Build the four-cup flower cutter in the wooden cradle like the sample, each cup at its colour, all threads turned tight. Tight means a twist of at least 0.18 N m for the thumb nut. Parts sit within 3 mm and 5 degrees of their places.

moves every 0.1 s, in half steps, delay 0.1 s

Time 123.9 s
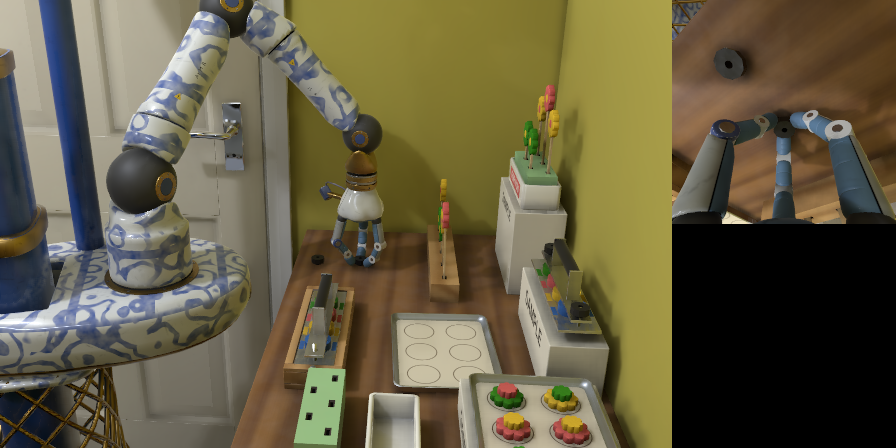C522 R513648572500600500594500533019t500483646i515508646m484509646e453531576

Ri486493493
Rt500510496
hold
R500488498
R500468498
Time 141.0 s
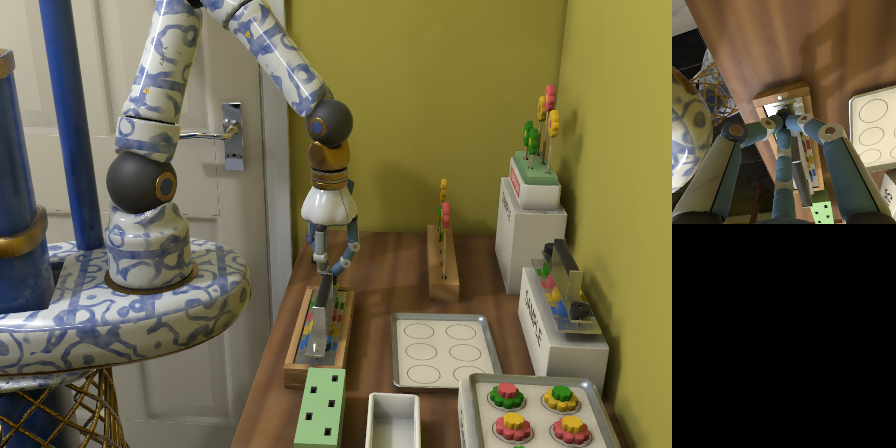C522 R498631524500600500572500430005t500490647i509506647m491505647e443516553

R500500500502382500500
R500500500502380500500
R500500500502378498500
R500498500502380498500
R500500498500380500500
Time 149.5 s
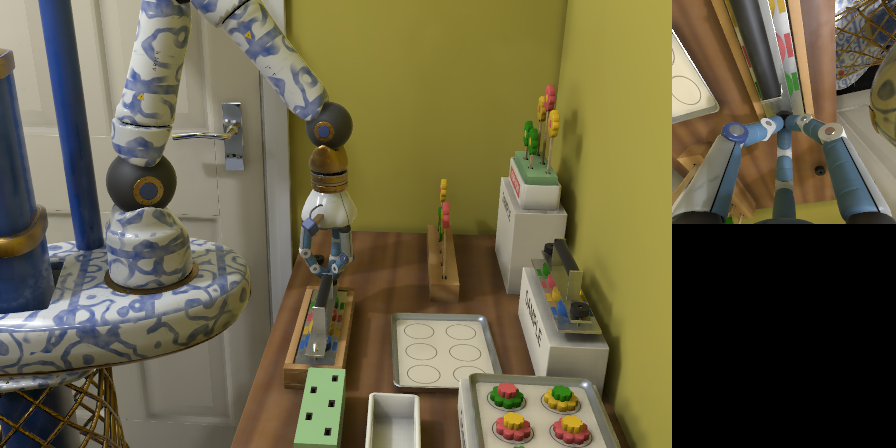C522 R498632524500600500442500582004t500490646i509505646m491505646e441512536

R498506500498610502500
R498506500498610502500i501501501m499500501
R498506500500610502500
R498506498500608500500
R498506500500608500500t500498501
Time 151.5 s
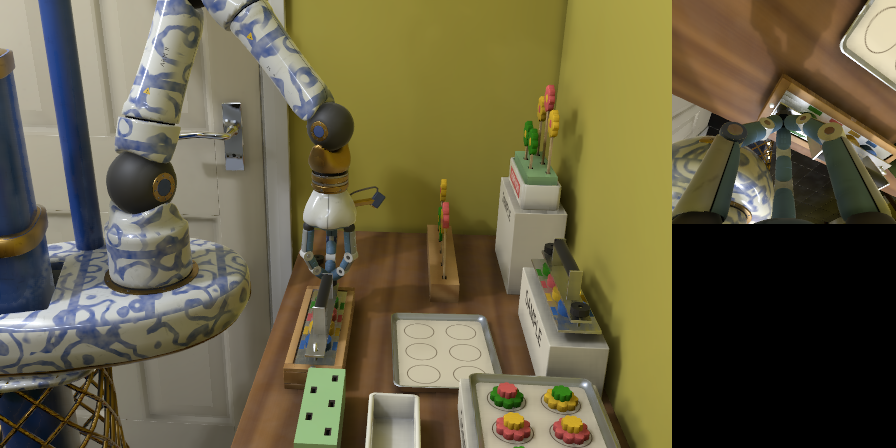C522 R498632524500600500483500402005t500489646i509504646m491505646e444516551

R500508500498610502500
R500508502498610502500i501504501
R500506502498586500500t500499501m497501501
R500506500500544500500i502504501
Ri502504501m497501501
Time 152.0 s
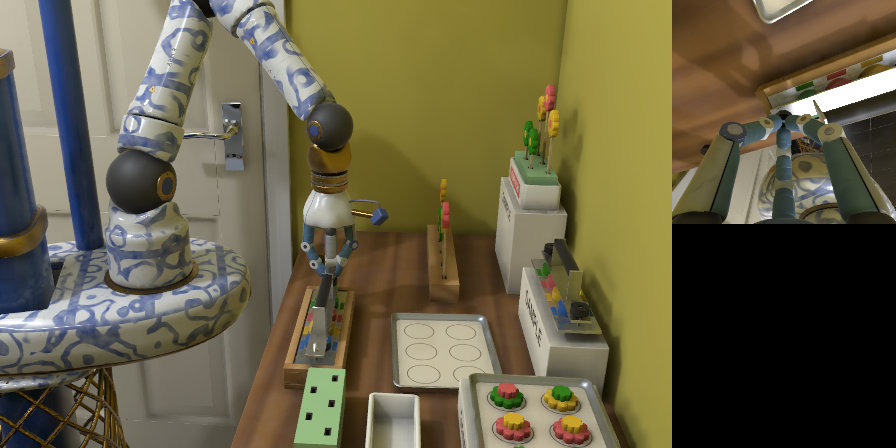C522 R498632524500600500414500449005t500489647i509505647m491505647e446520563

R498506500
hold
Ri502502502
R500498500500486500500
R498494500500460500500
R498494500500432500500t500501500i502501501m500500501
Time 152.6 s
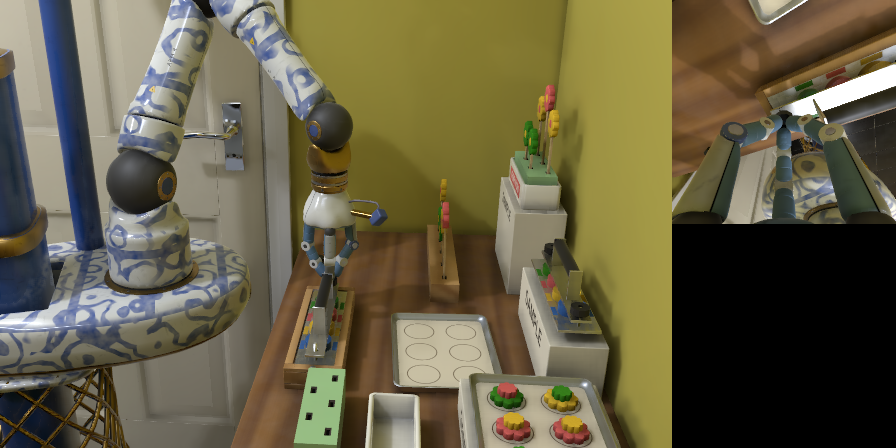C522 R498632524500600500416500446007t500488647i509507647m490505647e446520563

R498496498500406500500i500498499m502500499
R500498498500390500500t500502499i499498499
R502498500502386500500i499498499
R500498500502384500500
R500498500502386498500
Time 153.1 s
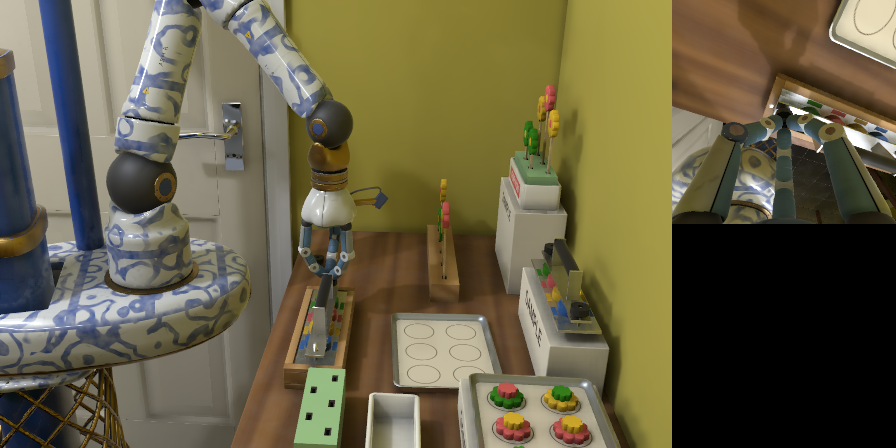C522 R498631524500600500486500401006t500490647i510506647m491506647e443515550

R500500500502384498500
R500500500500384500500
R500500500500386500500
R500500500502386500500
R500500500502386500500
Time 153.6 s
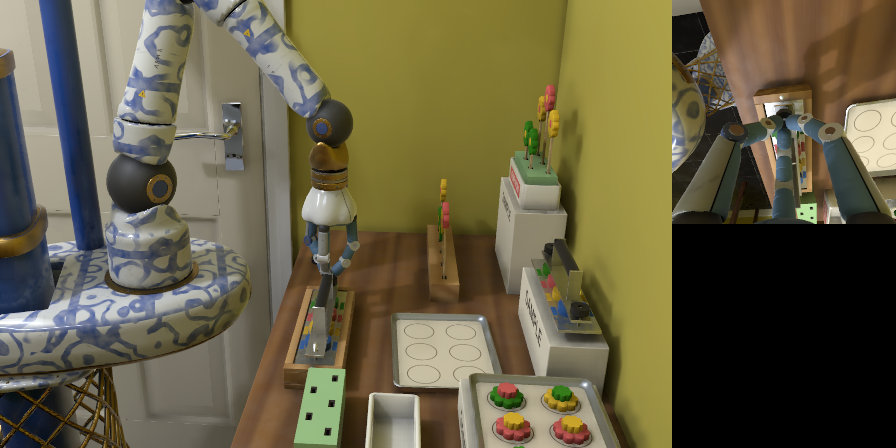C522 R498631524500600500580500440005t500490647i510506647m491506646e441513541

R500498500500386500500
R500498500500384500500
R500500500502384500500
R500500498502384500500
R500500500502384500500
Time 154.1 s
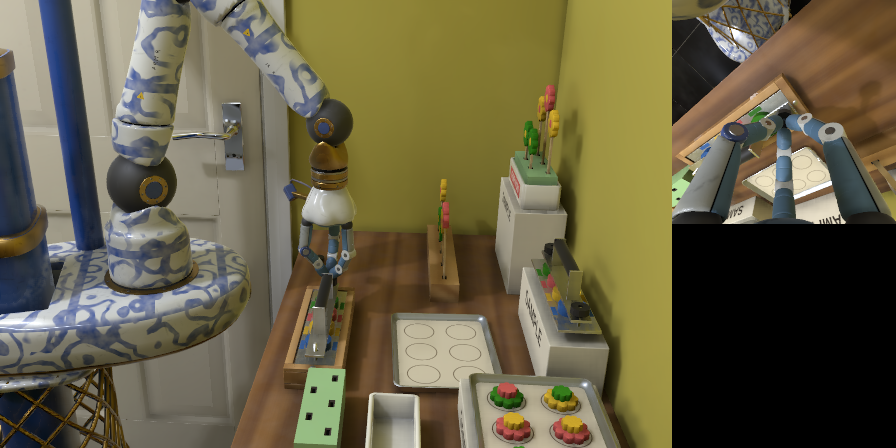C522 R498631524500600500591500541005t500490647i510506647m491506646e440512537

R500500500500384500500
R500500500500384500500
R500500500502386500500
R500500500502386500500
R500500500502384498500
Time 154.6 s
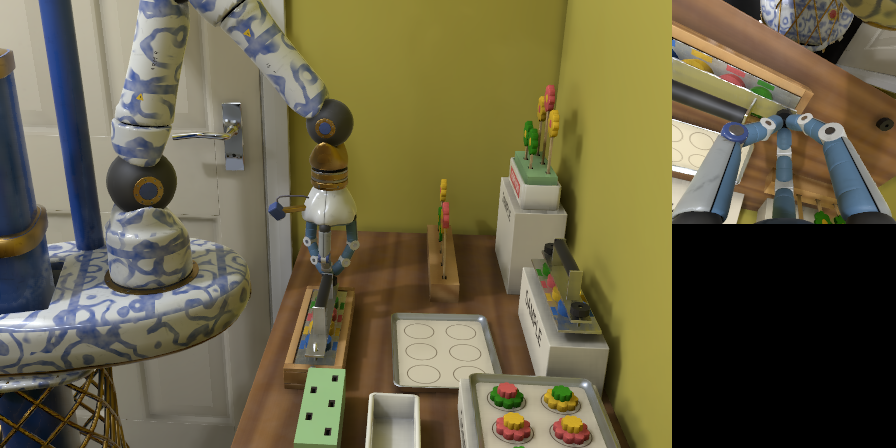C522 R498631524499600500508500600005t500490647i510506647m491506646e440512535

R500500500500382498500
R500504498500400500500
R500512500500430500500
R500514500500462500500e512504510
R500508500500484500500
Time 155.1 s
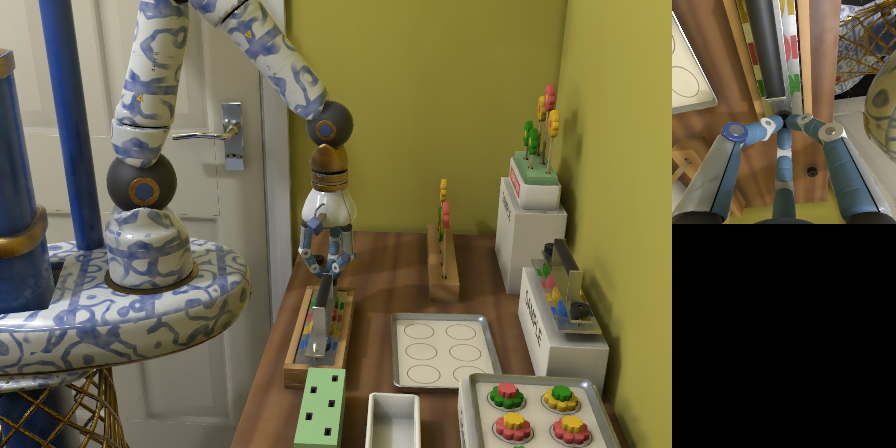C522 R498632524500600500426500567005t500490647i510506647m491506646e441512534

Ri500499500
hold
hold
R500506500500524500500t500499501
R500506500500566500500m500500501
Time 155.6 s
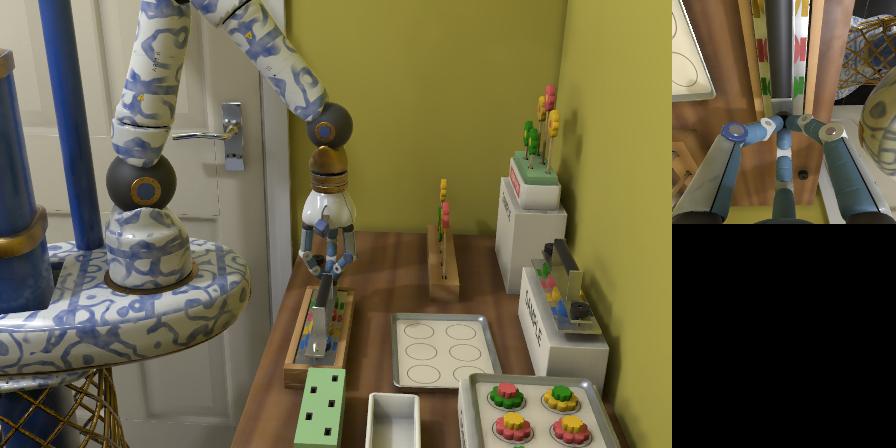C522 R498633524500600500421500561005t500490646i509506646m491505646e441512535

R500506500500598500500
R500506500500608500500t500498501
R500506500500608502500
R500506500500608502500i500500501
R498506500498610502500m498498501
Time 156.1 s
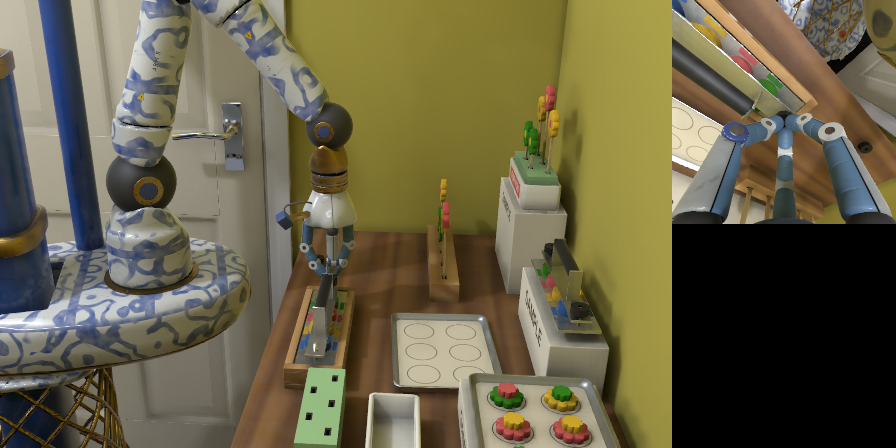C522 R498633524500600500497500600004t500490646i509505646m493506646e441513536

R498506498498610500500t500497501
R500508498500610500500m497498501
R500506498500610502500
R500506498500610502500
R498506498498610502500i500502501m496498501
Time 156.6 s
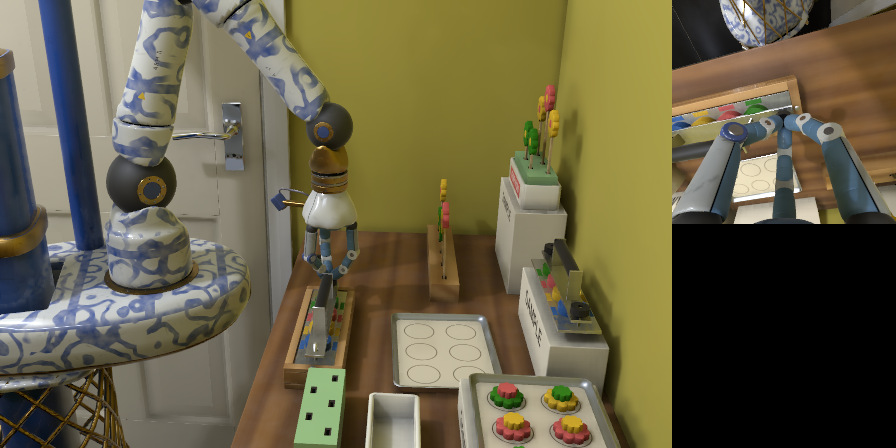C522 R498633524500600500582500557004t500489646i509504647m492505646e441513538

R498506498498608502500t500498501m496499501
R498508500498610500500
R500506498498610500500
R500506498500608502500i501503501m497500501
R500506498500610502500t500499501
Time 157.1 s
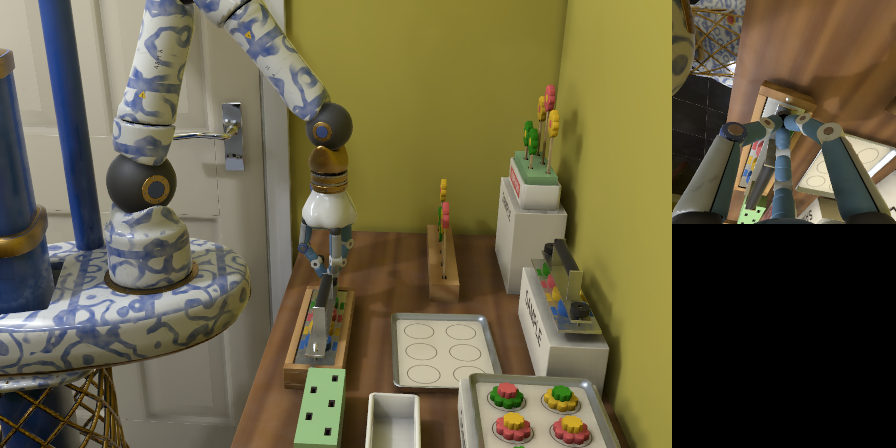C522 R498633524500600500593500463005t500489647i509504647m491504646e442513540

R498506498498610500500m497501501
R498506500498608500500
R500506500498610502500i500504501m498502502
R500506498498608502500
R498506498498608500500m498502501
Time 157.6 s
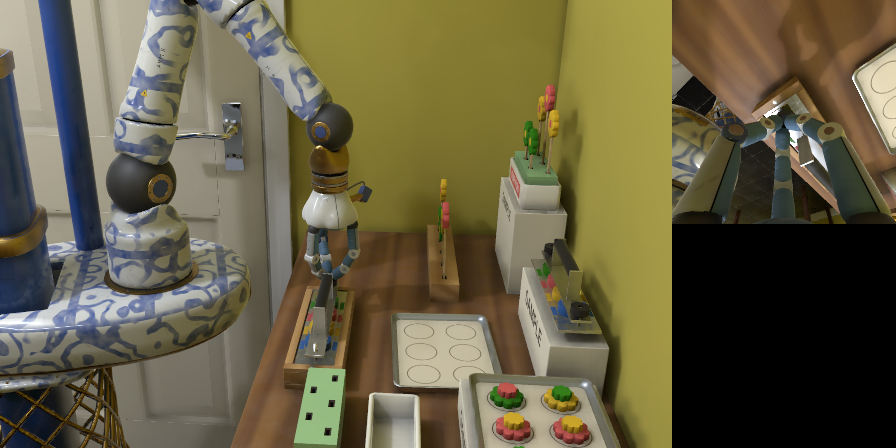C522 R498633524500600500521500402005t500489647i509504647m490504647e443514545

R498506498498608500500m498502501
R500506500498610502500m498503501
R500506500498610502500t500500501
R500506500498610500500t500500501
R500506498498584500500t500499500
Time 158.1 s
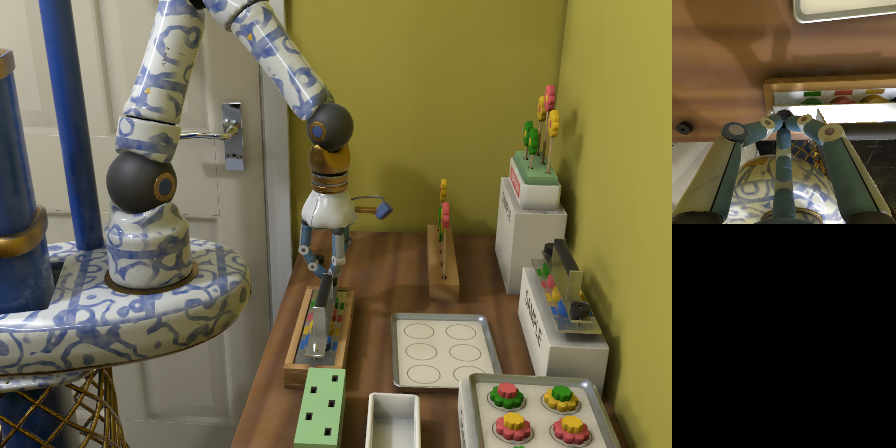C522 R498632524500600500431500428006t500489647i509506647m490506647e444516553

R500506498498544500500t500499500
hold
Ri502501500m500501500
hold
R500498500500486500500
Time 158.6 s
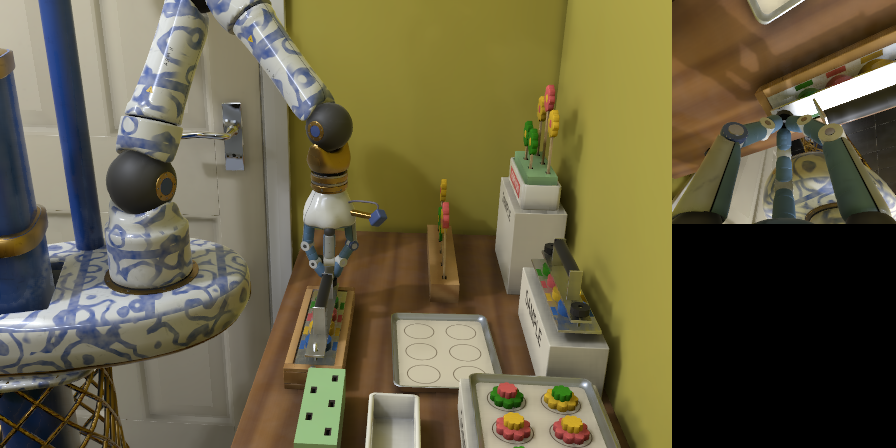C522 R498632524500600500413500450006t500489647i509506646m490506647e445518558

R500492498500460500500i502500501m501500501
R500492498500432500500i500499500m501499500
R500494500500406500500t500501500
R500498500500390500500i499499500
R500498500502384500500i499499500
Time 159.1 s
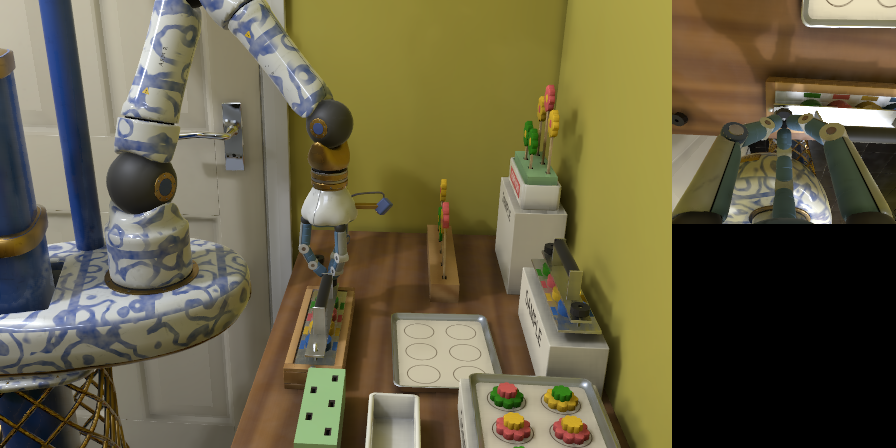C522 R498631524500600500455500411006t500489647i510506647m491506647e442515551

R500498500502386500500
R500500500502386498500
R500500500500386498500
R500500500500386500500
R500500500500384500500
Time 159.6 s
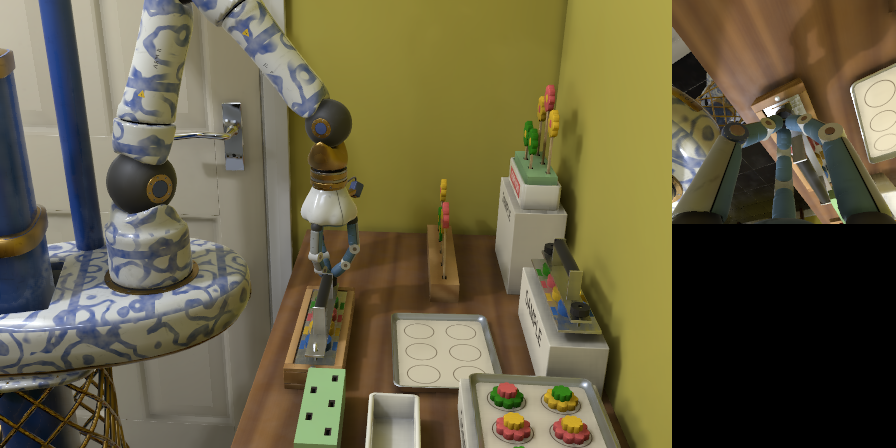C522 R498631524501600499556499417005t500490647i509506647m491506647e440513542

R500500500502384500500
R500498500502384500500
R500500500500386500500
R500500500500384500500
R500500500500384500500
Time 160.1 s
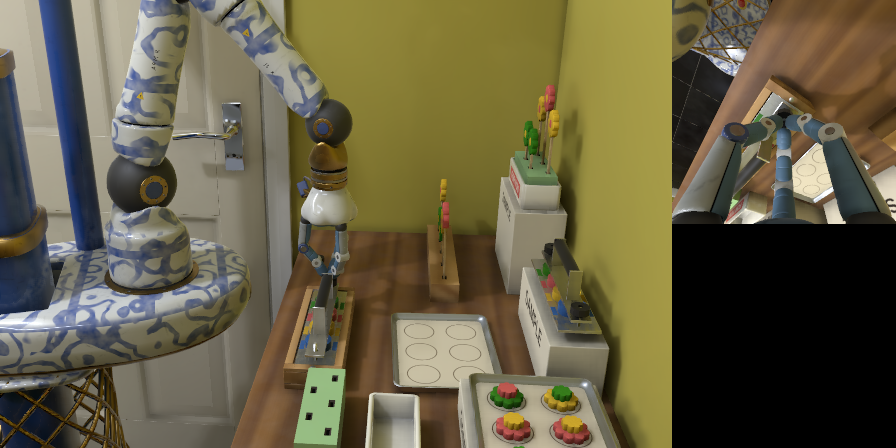C522 R498631524500600500600500510005t500490647i509506647m491506647e440512538

R500500498500384500500
R500500498500384500500
R500500500500386500500
R500500500500384500500
R500500500500384500500
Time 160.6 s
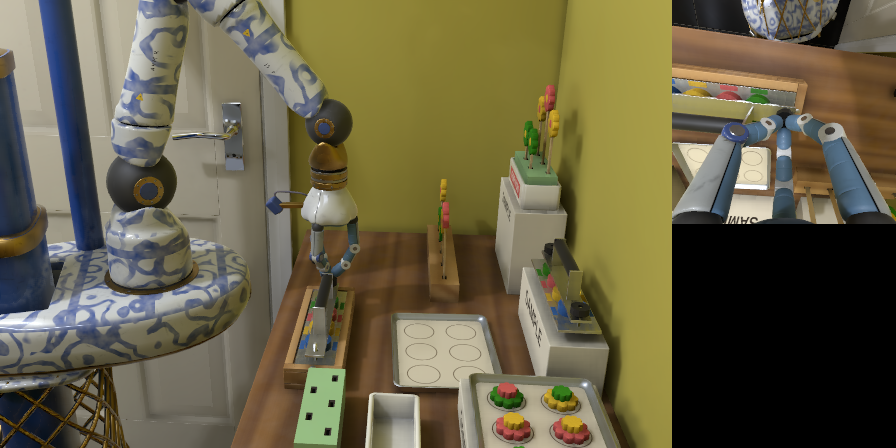C522 R498631524500600500539500592005t500490647i509506647m491506647e440512535

R500498500502386500500
R500498500502386500500
R500500500500384500500
R500506500500402500500
R500512500500430500500
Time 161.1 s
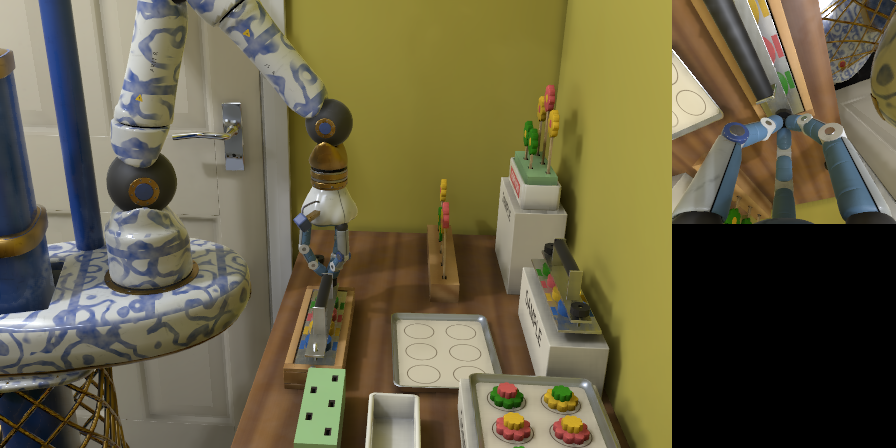C522 R498631524500600500439500579005t500490647i509506647m491506647e440512534

R500514500500460500500
hold
Rt500499500
R500506500500500500500
hold
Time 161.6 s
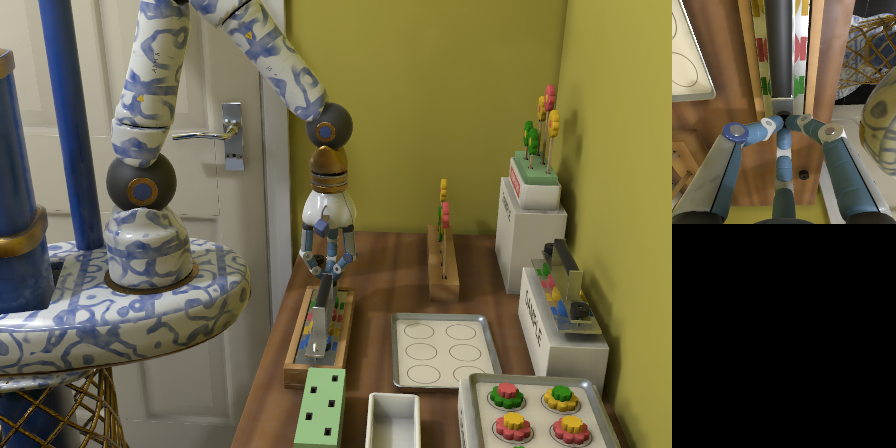C522 R498633524500600500421500561005t500490647i509506647m491505647e441512534

hold
R500506500500524500500i500499500
R500506500500566500500m501500500
R500506500500596500500
R500506498500608500500
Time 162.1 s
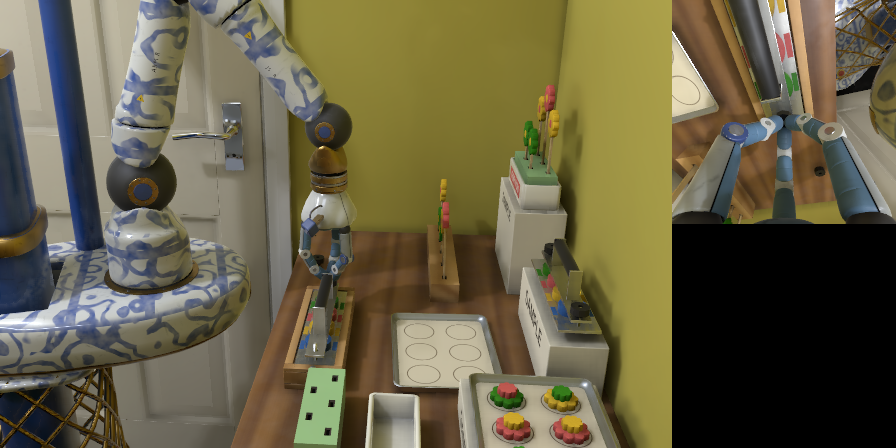C522 R498633524500600500442500582004t500490646i509504646m491506646e441512534

R500506500500610502500i500501500
R500506500500610502500
R500508500498610500500t500498501m499499501
R498506500498610500500t500498501
R500506500500610502500i500502501m498499501
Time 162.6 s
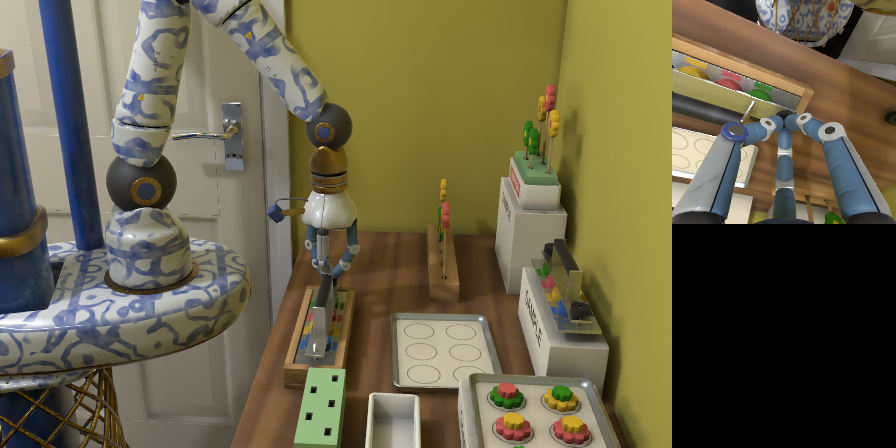C522 R498633524501600499536500593004t500490646i509504646m492506646e441512535

R500506498500608502500
R498506500500608500500m497499501
R498506500500608500500
R498506498500610500500t500498501m496499501
R500506500500608502500
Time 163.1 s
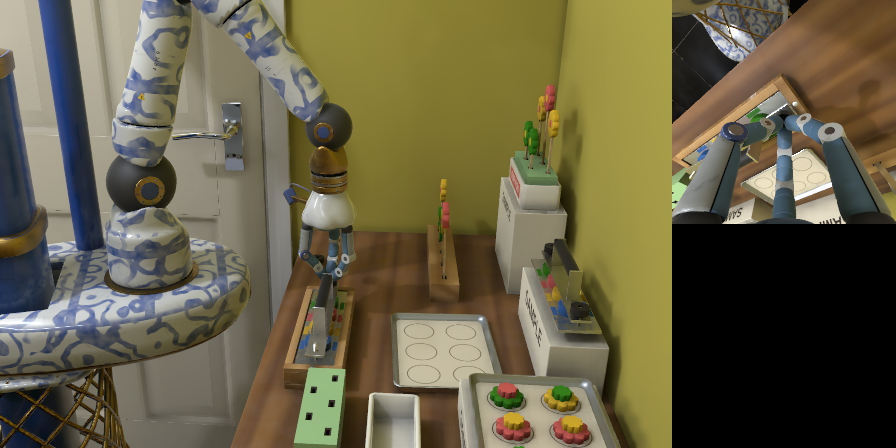C522 R498633524500600500598500522004t500490646i509505646m492505646e441513537

R500506500500610502500
R498506500498610500500
R498508500498608500500
R498506500500608500500m497500501
R500506500500610500500t500498502
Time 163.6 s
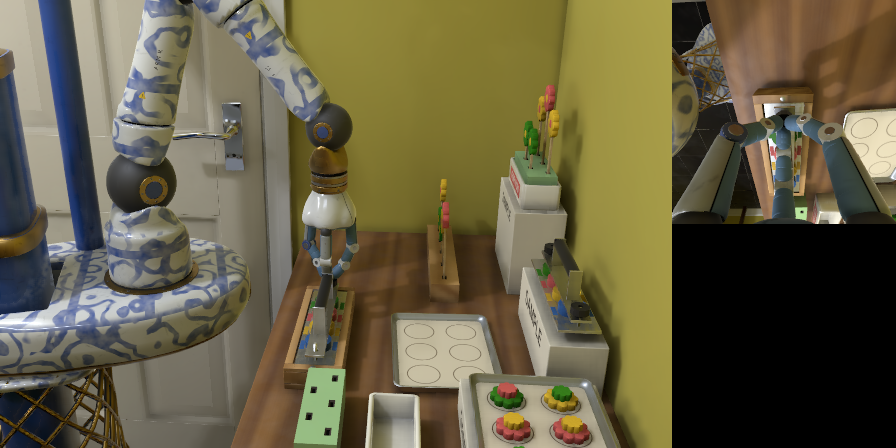C522 R498633524500600500572500431004t500490646i509505646m491504646e442513539

R500506500500608502500m497500502
R500506500500608502500i501502502m497501502
R500506500498608500500
R498508500498608500500t500497501i501502501
R498508500498608500500
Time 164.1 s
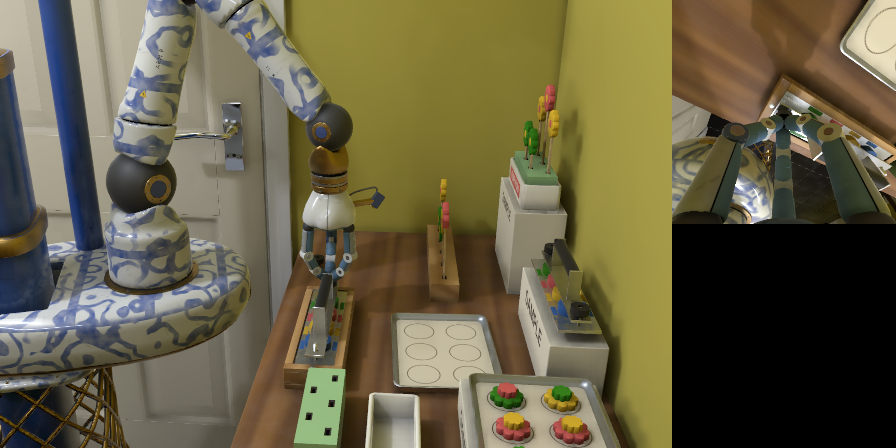C522 R498633524500600500482500402004t500490647i508505647m491504647e442513542

R500506500500610502500
R500506500500610502500t500497501m497502501
R500506500498586500500
R498506500498544500500i502503501m497502501
hold
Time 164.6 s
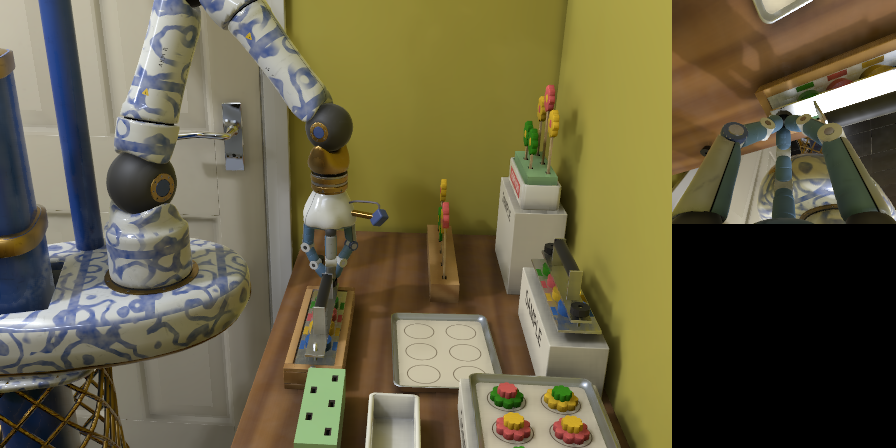C522 R498633524500600500414500449004t500490646i509505646m491505646e443515548

hold
R500480500t500494501i505505501m495504501
R499456506t500487501i511508501m489507501
R495438532500492500500t500486500i512507500m488507500
R489436564500482500500t500488499i511505499m490506499
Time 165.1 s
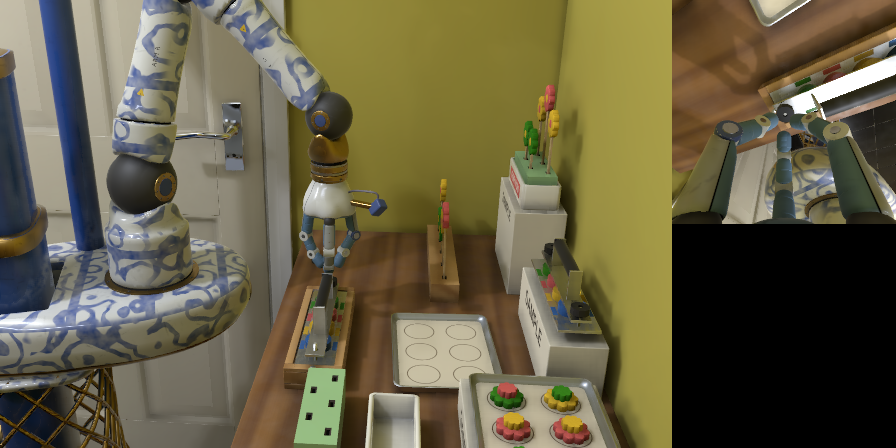C522 R498627525500600500413500450021t500481647i515510647m484509647e439513546

R487450597498470500500t500494499
R485472620498458502500i504501500
R486492630500452502500
R484508631502450502500
R483530618502452502500
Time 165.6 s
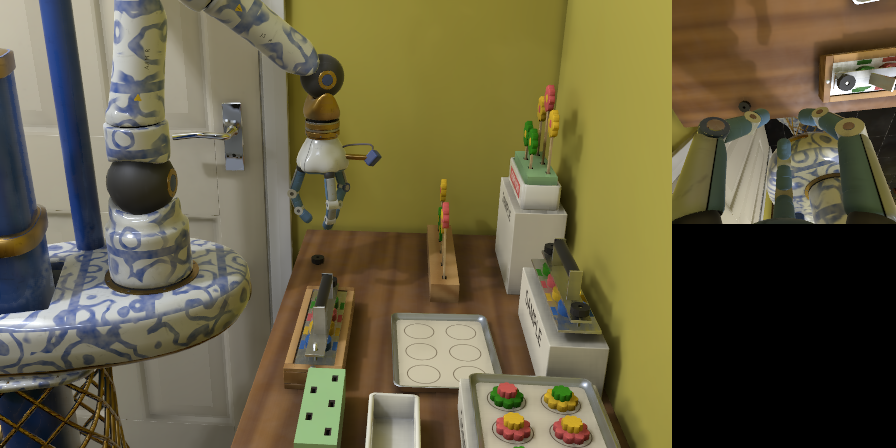C522 R495618554500600499436499423039t500473646i524514647m476514646e429510535

R486552603502458502500
R493568569504468499500
R495574534504478499500
R498564511502486500500
R500546502502494500500
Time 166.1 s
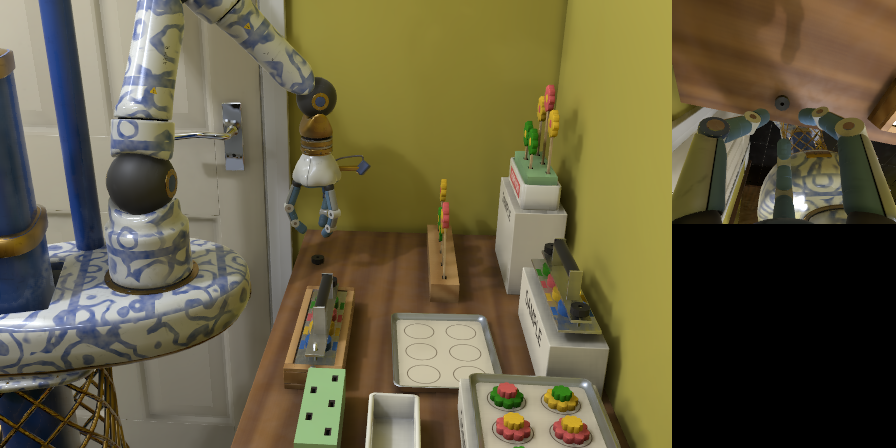C522 R492633573500600499463499407039t500473646i524514647m476514646e433515558

R500524500
hold
hold
hold
R500516500
R500532502
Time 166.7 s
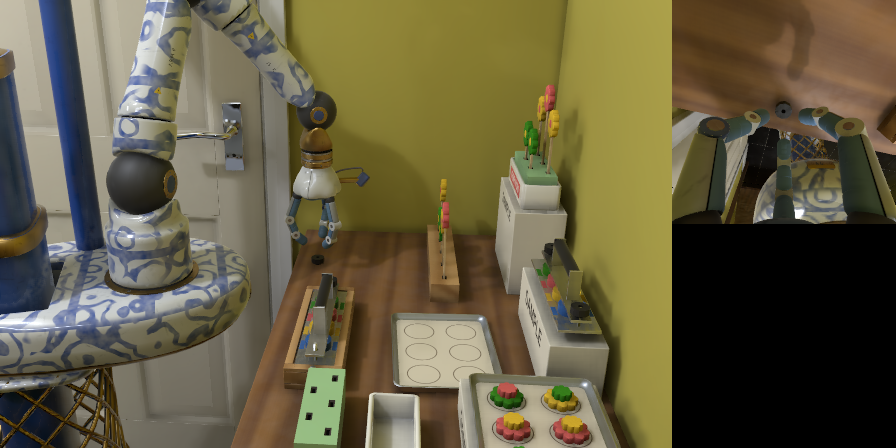C522 R492638574500600500464500407039t500473646i524514647m476514646e436517563

R502538502
R500536500
R500530500
R500522500
R500512500
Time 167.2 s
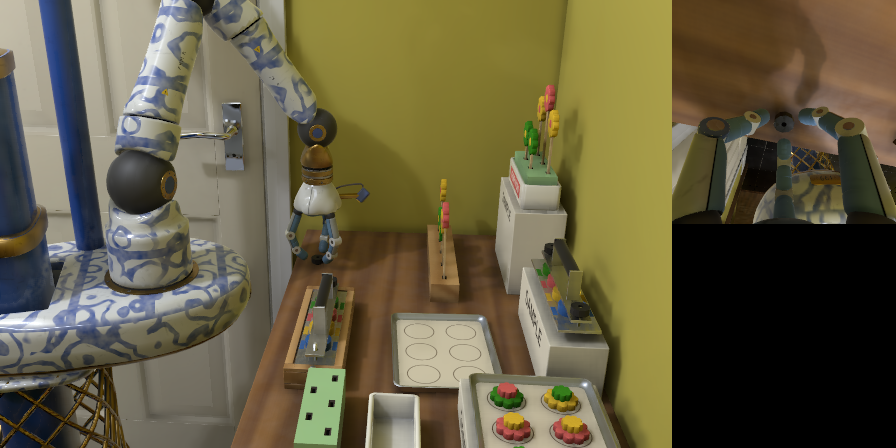C522 R492646574500600500464500407039t500473646i524514647m476514646e441521568

hold
hold
hold
Rt500505500i495497500m504498500
hold
hold
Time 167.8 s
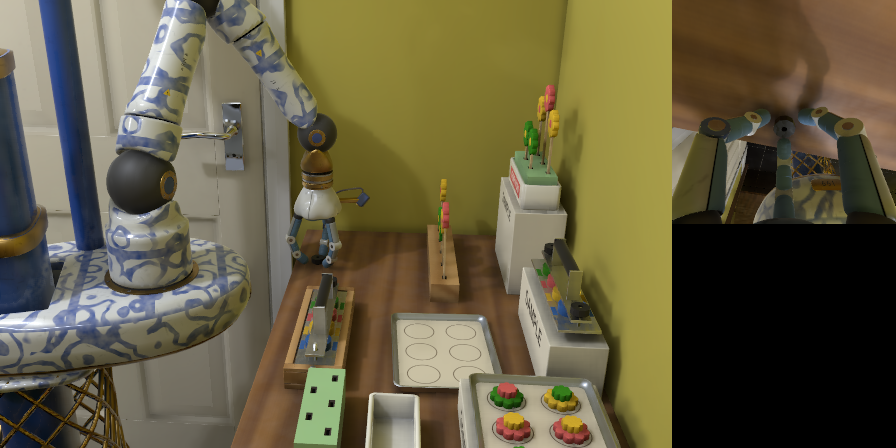C522 R493648574500600500464500407035t500475646i522513647m478513646e442522569

Rt500505500i495497500m504498500
Ri495497500m504498500
Rt500504500i495497500m504498500
Rt500505500i495497499m504498500
Rt500501500i499499499m500499500
Rt500504498i494496497m505497497
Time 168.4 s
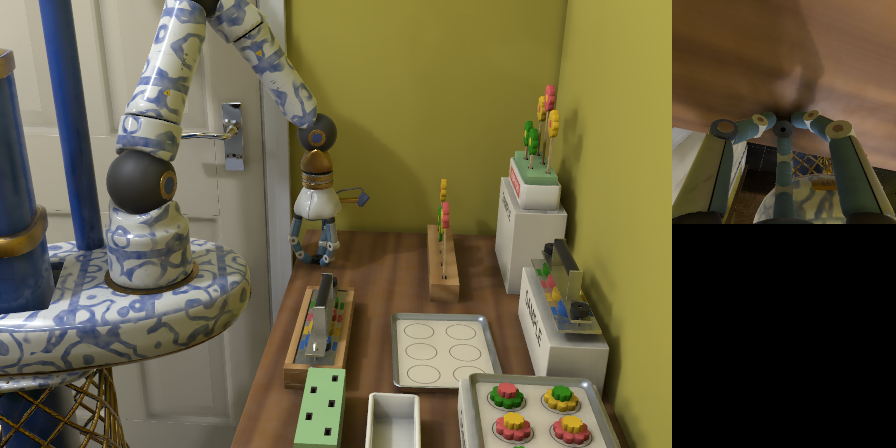C522 R493648574500600500464500407022t500481647i516509647m482510647e442522569

Rt500507496i489493494m511494494
Rt500511495i485492492m514492493
hold
Ri487493493
hold
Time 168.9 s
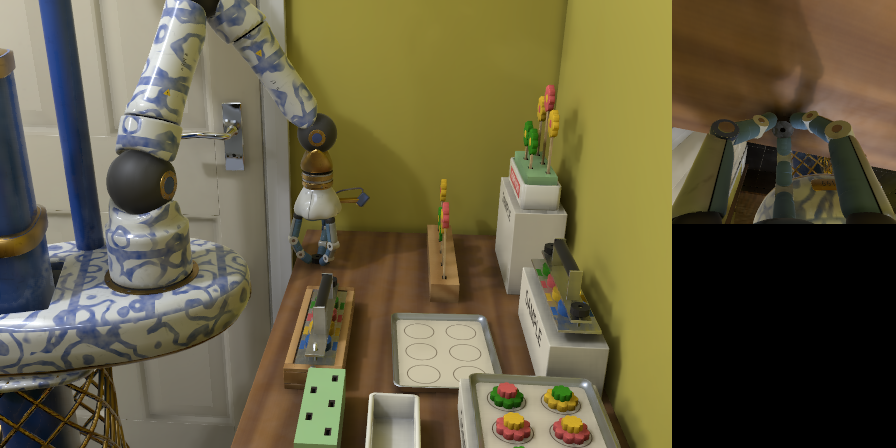C522 R493648574500600500464500407019t500482646i514508646m484510646e442522569

hold
R500478500
R500454498500496500500
R499430494500480500500
R501414487500462500500
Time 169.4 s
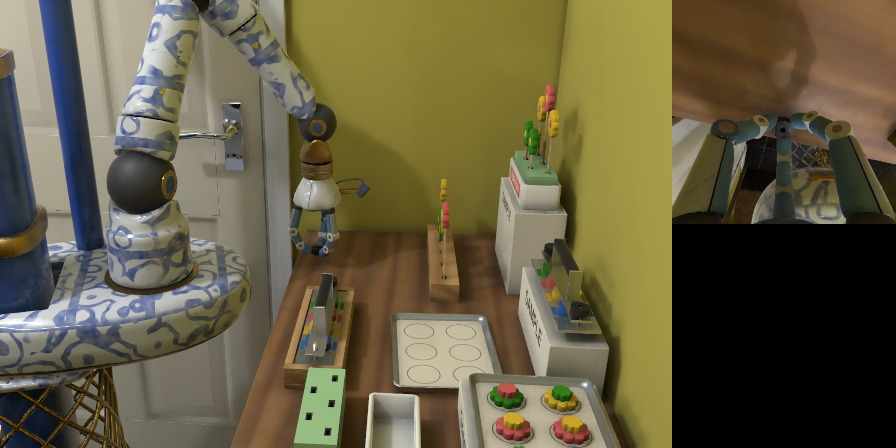C522 R492642574500600500467500406019t500482646i514508646m484510646e439520566

R502406463500444500500
R502408436500430500500
R502426416500420500500
R501452403498416500500
R502474399498416500500
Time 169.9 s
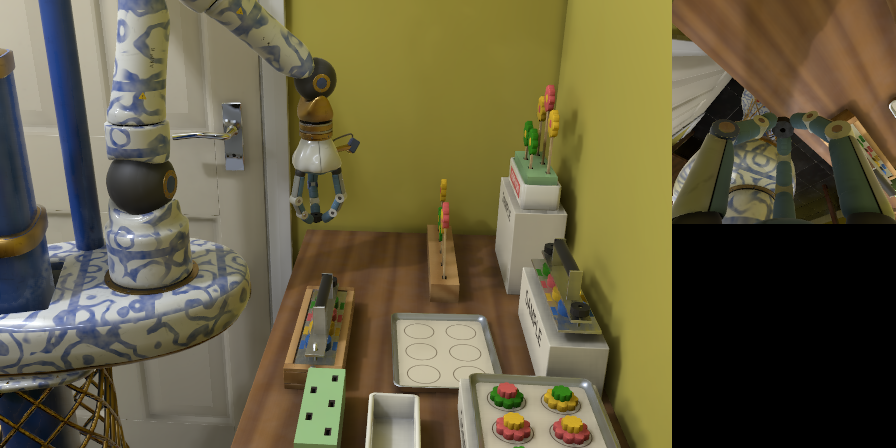C522 R493620559501600501525501403019t500482646i514508646m484510646e430511539

R502486399498414500500e485500434
R501494402498414500500e487502441
R499500404498414500500e488504447
R501500403498414500500e490508447
R501500403498414500500e490512437
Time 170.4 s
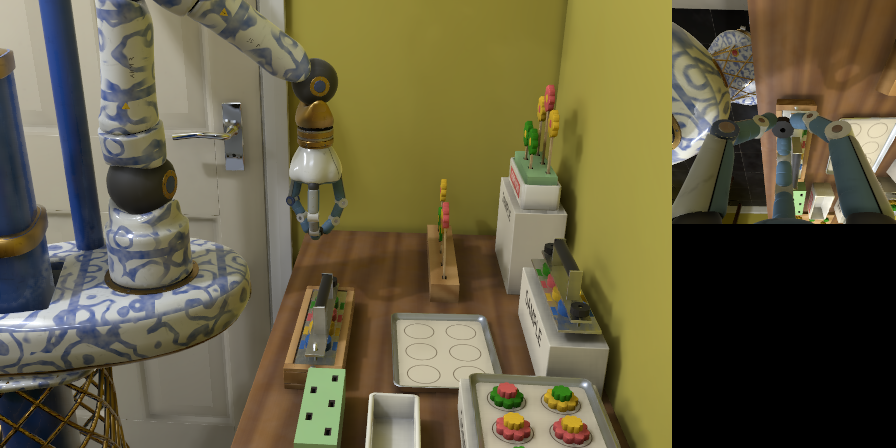C522 R492617533500600501586500449019t500482646i514508646m484510646e425511520

R501500403498414500500e490518424
R503500401500414500500
R502500397500414500500
R501500393498414498500
R502502387498416498500
